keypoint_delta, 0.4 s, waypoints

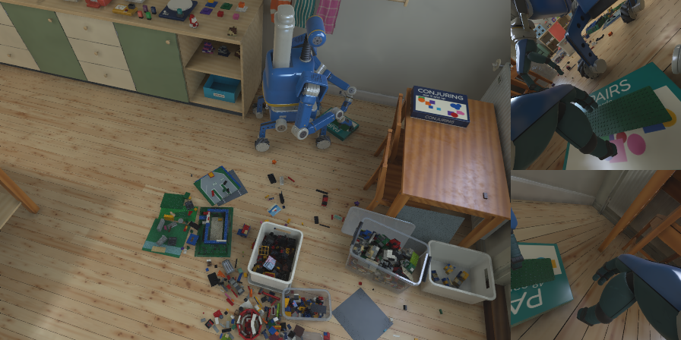R 715 1975 1871, -2 99 14, 99 4 -15, 60, tips 15 9 124, 21 84 125, 4 84 125. L 732 2040 2082, -3 100 0, 40 2 91, 76, tips 15 -2 124, 21 -92 125, 4 -93 125. Base. Camera 2138, 1 80 60, 100 -1 0

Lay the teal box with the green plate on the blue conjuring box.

R490507507500499510497502497t500500500i500500500m500500500 L509500509485499500512499499t500499500i500501500m500502500 B500500500
